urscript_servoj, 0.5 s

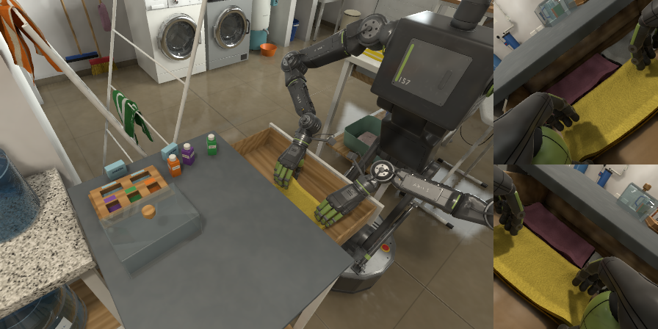R joints 23 54 -69 116 -2 -47 76, 392 -162 754, 11 16 -98, 97 17 14, 58, tips 15 10 124, 21 83 125, 4 83 126, -12 84 121, -28 86 110. L joints 36 29 -86 108 -6 -67 85, 395 12 753, 13 -14 -98, -98 17 -15, 59, tips 15 -10 124, 21 -84 125, 4 -84 126, -13 -83 122, -28 -86 109. Torso joints 447. Base. Camera 982 241 1495, -48 -53 -70, -78 62 6
servoj([0.4022, 0.9346, -1.2103, 2.0200, -0.0307, -0.8134, 1.3231]) # right
rq_move(100) # right
set_thumb([0.015, 0.010, 0.124]) # right
set_index([0.021, 0.083, 0.125]) # right
set_middle([0.004, 0.083, 0.126]) # right
set_ring([-0.012, 0.084, 0.121]) # right
set_little([-0.028, 0.086, 0.110]) # right
servoj([0.6319, 0.5064, -1.5008, 1.8917, -0.1078, -1.1631, 1.4822]) # left
rq_move(99) # left
set_thumb([0.015, -0.010, 0.124]) # left
set_index([0.021, -0.084, 0.125]) # left
set_middle([0.004, -0.084, 0.126]) # left
set_ring([-0.013, -0.083, 0.122]) # left
set_little([-0.028, -0.086, 0.109]) # left
set_torso([0.447])
set_base([0.000, 0.000, 0.0000])

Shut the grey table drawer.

servoj([0.4378, 0.9437, -1.2257, 2.0445, 0.0615, -0.8543, 1.2827]) # right
set_index([0.021, 0.084, 0.125]) # right
set_ring([-0.012, 0.084, 0.122]) # right
set_little([-0.027, 0.086, 0.109]) # right
servoj([0.6612, 0.5141, -1.5046, 1.9170, -0.0241, -1.1802, 1.4731]) # left
set_index([0.020, -0.084, 0.126]) # left
set_torso([0.448])
set_base([0.000, 0.000, -0.0002])
